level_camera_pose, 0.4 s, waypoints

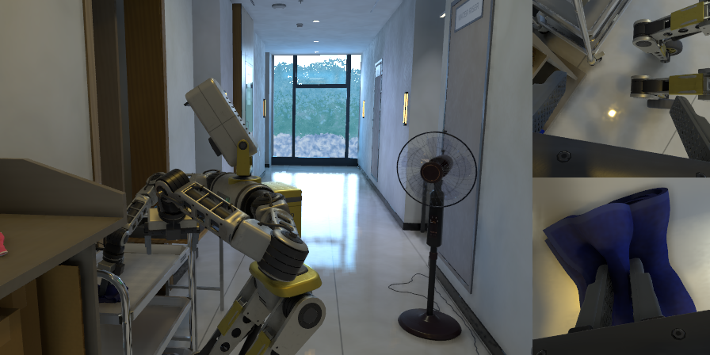R -570 630 1455, -28 96 2, 11 1 99, 17. L -236 339 1050, -15 84 52, 96 1 27, 99. Base. Camera 1312, 0 15 99, 100 0 0
R358658614472596502511501599017 L441585513485584552596501527099 B500500500

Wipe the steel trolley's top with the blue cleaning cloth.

R362659654475596508531500595010
